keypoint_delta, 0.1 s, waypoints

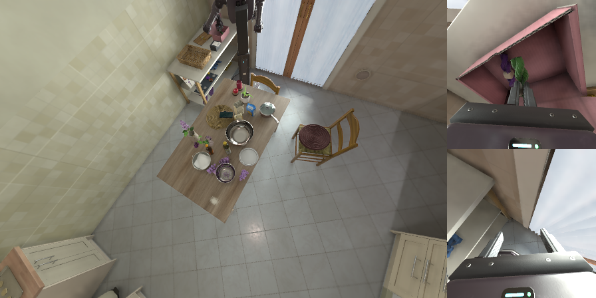R 222 1397 2444, -7 85 52, 99 0 13, 80. L -294 1451 2457, -6 93 35, -92 8 -39, 8. Base. Camera 1544, -15 92 35, 99 16 0

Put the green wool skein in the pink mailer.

R499500500501500499501499500 L499560501506501499498502496 B499501500
